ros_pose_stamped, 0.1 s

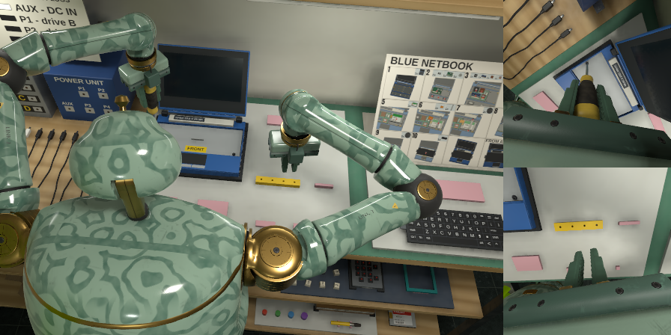R 411 -272 973, 5 1 -100, 17 -99 0, 13. L 555 97 1020, 0 1 -100, 70 -72 0, 29. Base. Camera -251 -205 1842, 60 2 -80, 8 -100 3
right_pose: {position: {x: 0.4111, y: -0.2716, z: 0.9727}, orientation: {x: -0.996, y: -0.084, z: -0.027, w: 0.002}}
right_gripper: {position: 0.0128}
left_pose: {position: {x: 0.5554, y: 0.0973, z: 1.0204}, orientation: {x: -0.926, y: -0.377, z: -0.003, w: 0.004}}
left_gripper: {position: 0.0288}
base: {forward: 0.0000, left: 0.0000, turn_left: 0.000}

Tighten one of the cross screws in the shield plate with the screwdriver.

right_pose: {position: {x: 0.4114, y: -0.2716, z: 0.9726}, orientation: {x: -0.996, y: -0.084, z: -0.027, w: 0.002}}
left_pose: {position: {x: 0.5561, y: 0.0972, z: 1.0168}, orientation: {x: -0.924, y: -0.382, z: -0.002, w: 0.003}}
left_gripper: {position: 0.0003}
